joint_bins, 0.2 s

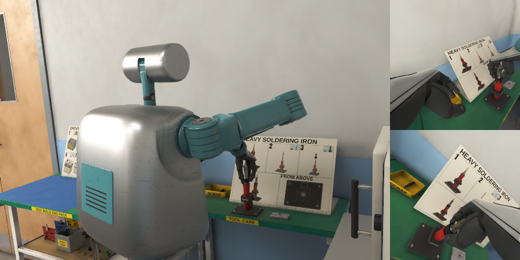R joints 109 18 -115 114 -128 70 -77, 476 -33 138, 1 0 -100, 100 7 1, 23, tips 15 26 125, 21 66 126, 4 63 125. L joints 67 74 -68 142 46 -53 87, 416 170 202, 7 -50 -86, -100 0 -8, 27, tips 15 -26 125, 21 -68 125, 4 -68 125. Torso joints 316. Base. Camera -626 -941 586, 67 72 -17, 72 -69 -7

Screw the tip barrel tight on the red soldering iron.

127 124 130 125 133 136 137 17 129 136 126 127 123 127 128 128 128 128 128 128 128 128 128 128 72 128 128 128 128 128 128 128 128 128 128 128 128 128
